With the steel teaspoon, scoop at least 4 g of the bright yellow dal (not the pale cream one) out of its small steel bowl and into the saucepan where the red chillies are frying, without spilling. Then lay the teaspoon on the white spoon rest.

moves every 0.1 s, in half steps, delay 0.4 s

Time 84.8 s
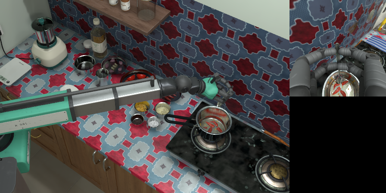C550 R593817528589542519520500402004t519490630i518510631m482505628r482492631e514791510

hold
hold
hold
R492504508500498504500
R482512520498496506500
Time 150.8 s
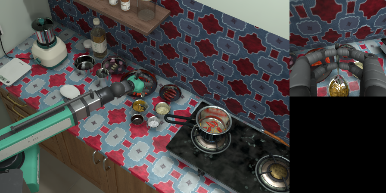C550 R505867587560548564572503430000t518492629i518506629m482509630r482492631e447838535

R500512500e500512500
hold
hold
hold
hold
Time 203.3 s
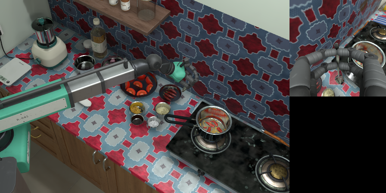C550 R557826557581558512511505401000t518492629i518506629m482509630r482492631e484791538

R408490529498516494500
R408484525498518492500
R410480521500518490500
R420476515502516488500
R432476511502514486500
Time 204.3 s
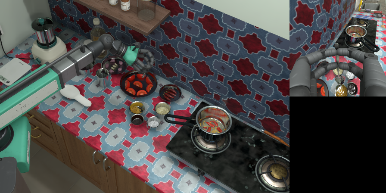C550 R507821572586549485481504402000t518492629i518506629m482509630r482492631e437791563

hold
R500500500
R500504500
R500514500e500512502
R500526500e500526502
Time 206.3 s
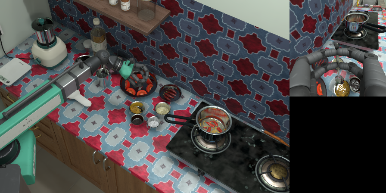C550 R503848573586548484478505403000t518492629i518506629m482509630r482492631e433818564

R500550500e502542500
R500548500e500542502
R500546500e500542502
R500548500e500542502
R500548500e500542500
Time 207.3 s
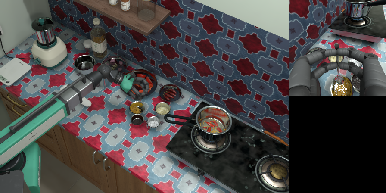C550 R503873573586548484478505403000t518492629i518506629m482509630r482492631e433843564

hold
hold
R508518498500502510500
R516536496502502520500
R522548496504500528500
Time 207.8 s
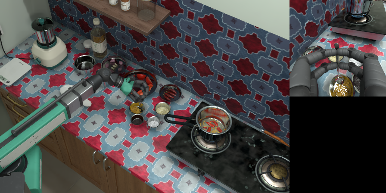C550 R503877573587546483479506402000t518492629i518506629m482509630r482492631e433849564

R522556496506500532500
R522554496508500534500
R518548496506500532500
R514540496506500528500
R510534498506500524500
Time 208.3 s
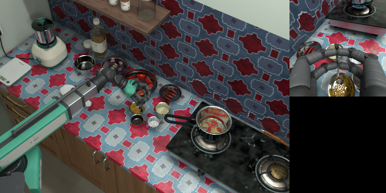C550 R506884572580558484477504403000t518492629i518506629m482509630r482492631e439849564

R502526500504500518500
R496518502502500514500
R490510502
R486502502
R484500502
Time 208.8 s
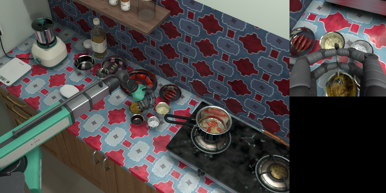C550 R510897571561579488476503403000t518492629i518506629m482509630r482492631e454849562

R486500502
R492500502
hold
hold
hold
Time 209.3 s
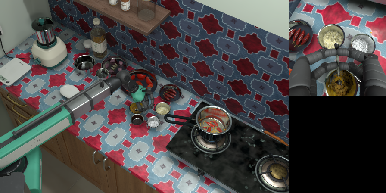C550 R507900572556582489476503403000t518491629i518506629m482509630r482492631e454849562

R494500502
R486502504
R486500504
R490500502
R500500500
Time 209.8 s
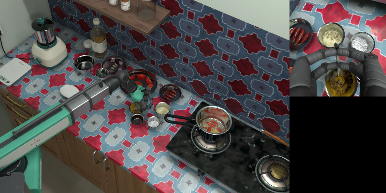C550 R506900572556582489476503403000t518491629i518506629m482509630r482492631e453849563

R508500498
R512500498
R510498498
R502498500
R492500502
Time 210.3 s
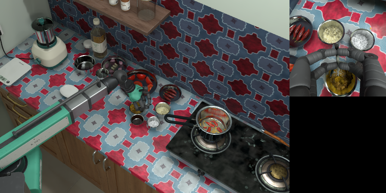C550 R504900573556582489476503403000t518491629i518506629m482509630r482492631e451849563

R488500502
R488500502500500502500
R490500502
hold
R500502500502500502500
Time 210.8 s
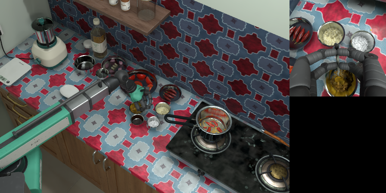C550 R505900572556582489476503403000t518491629i518506629m482509630r482492631e452849563

hold
R504502498
R508500498
hold
hold
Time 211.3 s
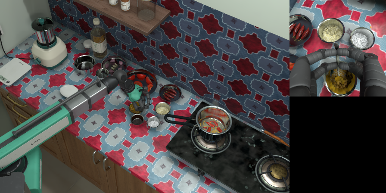C550 R503900573554583489476503403000t518491629i518506629m482509630r482492631e451849563

hold
hold
hold
hold
R500494500e500494502
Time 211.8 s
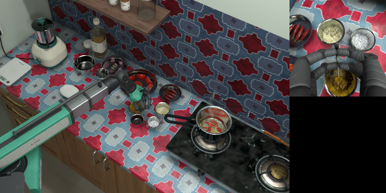C550 R504900573554584489476503403000t518491629i518506629m482509630r482491631e452849563

R500484500e500484502
R500472500e500472502
R500464500e500464500
R500456500e498460502
R500448500e496458502
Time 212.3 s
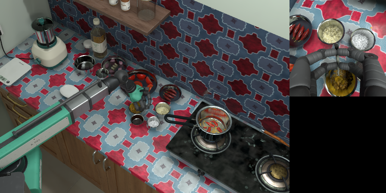C550 R504900573554584489476503403000t518491629i518506629m482509630r482492631e452848563

R500444500e494458502
R500446500e496458502
R500450500e500458500
R500448500e500458500
R500448500e500458500
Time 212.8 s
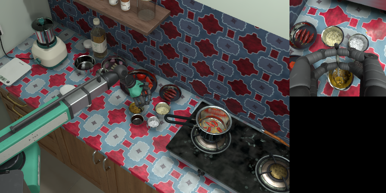C550 R504889573555583489476503403000t518492629i518506629m482509630r482492631e451838563

R500450500e500458500
R500450500e502458500
R500450500e500458500
R500448500e498458500
R500448500e500458500
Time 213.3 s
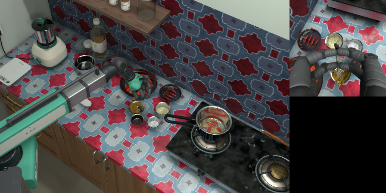C550 R504877573556582489476503403000t518492629i518506629m482509630r482492631e451826563

R500450500e500458500
R500450500e500458500
R500450500e500458500
R500450500e500458500
R500450500e500458500
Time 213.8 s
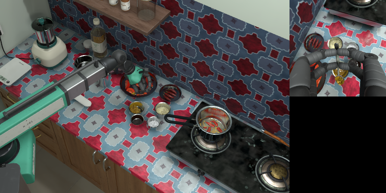C550 R504864573556582489476503403000t518492629i518506629m482509630r482492631e451813563

R500450500e500458500
R500452500e500458500
R500460500e506458500
R500470500e506466500
R500484500e502482500
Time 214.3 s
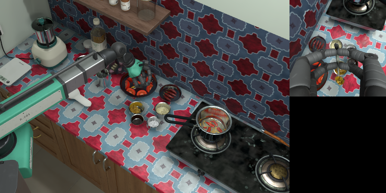C550 R504852573555583489476503403000t518492629i518506629m482509630r482492631e451801563

R500496500e500494500
hold
hold
hold
R502502498500500504500
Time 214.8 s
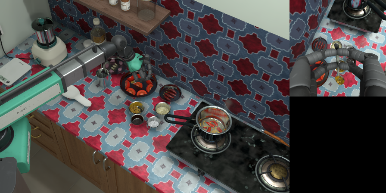C550 R504843573554584489476503403000t518492629i518506629m482509630r482492631e452791563

R506506494500500508500
R512512490502502510500
R518516488502502514500
R528518486502500520500
R540518484504500522500
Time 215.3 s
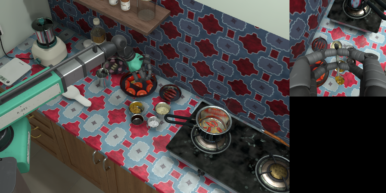C550 R504843572553584489476503403000t518492629i518506629m482509630r482492631e452791563

R554518481504498522500
R564516481502494520500
R574512481502492516500
R582510479502490514500
R588508477502490512500
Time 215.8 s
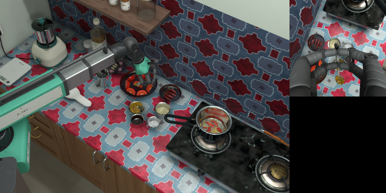C550 R510847569539591491475501403000t518492629i518506629m482509630r482492631e466791559

R592506477502488508500
R594502475502488506500
R596502475502486506500
R600502475500486504500
R602500475500486502500
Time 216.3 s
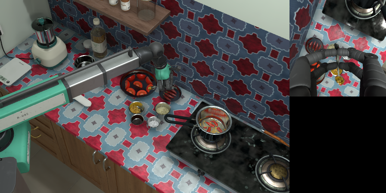C550 R531851563525597496482500402000t518492629i518506629m482509630r482492631e494791554

R604500475502484500500
R606500471500484500500
R604500469500486500500
R604500467500486500500
R602498463500486498500
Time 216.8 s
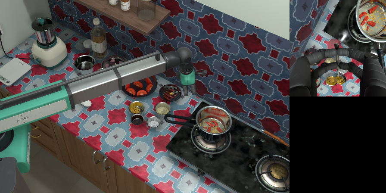C550 R559851557521598500496501400000t518492629i518506629m482509630r482492631e523791547

R598498459500486496500
R586496453502488492500
R572492449504492486500
R551486447504496478500
R536480452506498472500
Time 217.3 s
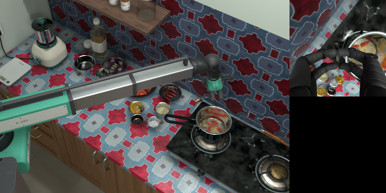C550 R588851548520598503510501401000t518492629i518506629m482509630r482492631e552791538

R516472456508500466500
R498462464508502460500
R484452476510502456500
R474444484510502454500
R470438488510502454500
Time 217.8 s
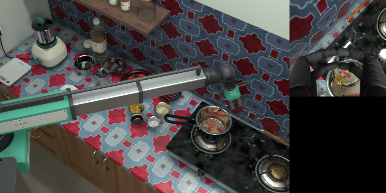C550 R607848535536593508517502402000t518492629i518506629m482509630r482492631e561791523

R464434490510500456500
R462434492508500458500
R464438492508500464500
R470448494506500470500
R476460494504500478500
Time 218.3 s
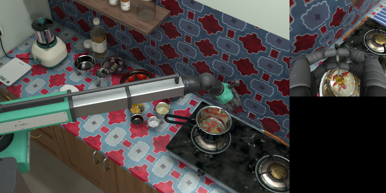C550 R603834528570570515517504402000t518492629i518506629m482509630r482492631e536791513

R484472496504500484500
R490482498502500490500
R494492500
R498498500
hold
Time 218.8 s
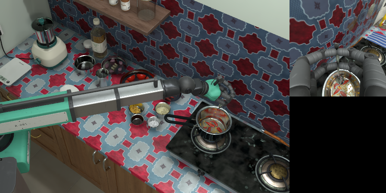C550 R595818526588544519518505402000t518492629i518506629m482509630r482492631e516791509

hold
hold
hold
hold
hold
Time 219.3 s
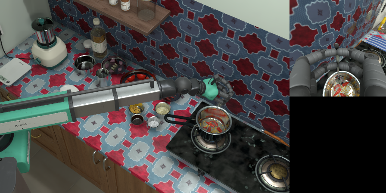C550 R593816526590540519519505402000t518492629i518506629m482509630r482492631e514791509

hold
hold
R490506510496496502500
R478512522490492504500
R458520540480486506500
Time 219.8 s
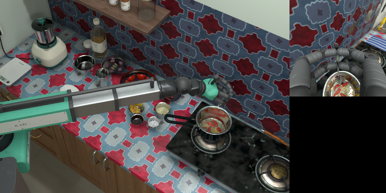C550 R593816526590540519519505402000t518492629i518506629m482509630r482492631e514791509

R439528557470478508500
R421534569462472510500
R411540575458468512500
R403540573458464512500
R399540569458462512500
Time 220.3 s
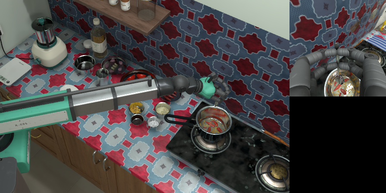C550 R588819531587544521525497403000t518492629i518506629m482509630r482492631e510791512

R395538565458460512500
R393538561460460512500
R391536553460458512500
R390534549462456510500
R392532545462454510500
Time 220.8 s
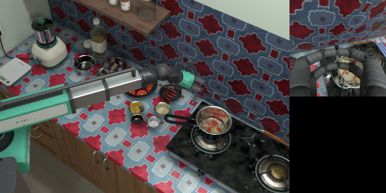C550 R562829551574562525555466424000t518492629i518506629m482509630r482492631e493791526

R398530539464454510500
R404528533464454508500
R410524531466452508500
R412522529468450508500
R416520525468450508500
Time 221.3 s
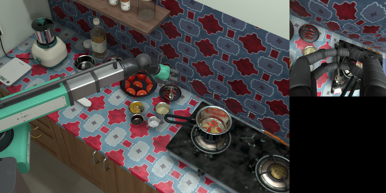C550 R531839565557578525581450470000t518492629i518506629m482509630r482492631e474791538

R416520523470450508500
R416518521470448508500
R416516515472448508500
R416514513474448510500
R416512511474448510500
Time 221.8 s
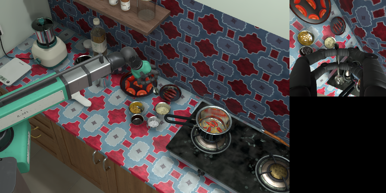C550 R505846573541589520585455526000t518492629i518506629m482509630r482492631e459791547

R416510507474448510500
R420508505476446510500
R424506507478446510500
R432504509482444510500
R440504513484444508500
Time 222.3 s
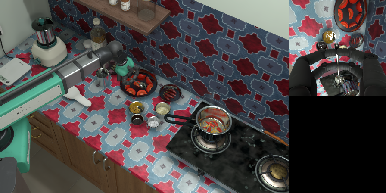C550 R481850577525596512562475574000t518492629i518506629m482509630r482492631e446791554

R450502516486442504500
R458502522490442502500
R460500522492442502500
R460500522492442502500
R458500520490442502500
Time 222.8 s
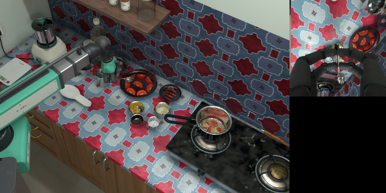C550 R460852579514599502515496599000t518492629i518506629m482509630r482492631e434791560

R462500518492446502500
R476500512496466502500
hold
hold
hold
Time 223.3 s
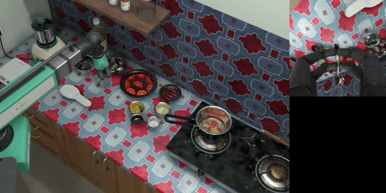C550 R448852585512599500460505591000t518492629i518506629m482509630r482492631e425791566

R496500502500494500500
R492500504498486500500
R482500508496476500500
R476500510494466500500
R470500512494456502500
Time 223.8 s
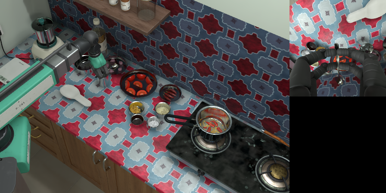C550 R445852587511599500446506584000t518492629i518506629m482509630r482492631e423791567

R464500514494450502500
R462500514492448502500
R462500514492448502500
R464500514492448502500
R464500512492448502500
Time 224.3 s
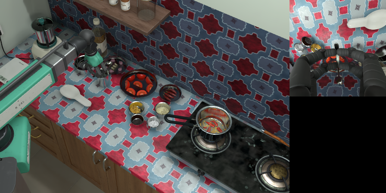C550 R440852589511599499425509566000t518492629i518506629m482509630r482492631e418791570

R464500512494448502500
R464500512494448504500
R462500510492448504500
R462500510492448502500
R464498510494448502500
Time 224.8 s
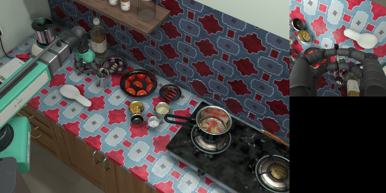C550 R429852593510599496403511520000t518492629i518506629m482509630r482492631e409791574

R464500508494448504500
R462500508492448504500
R464500508492450504500
R468498508494454504500
R472500504494462504500
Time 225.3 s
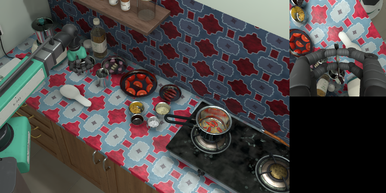C550 R419852596511599495405508469000t518492629i518506629m482509630r482492631e401791577

R480500502496474502500
R488500502498484502500
R496500502500492502500
hold
R500500500500500500500
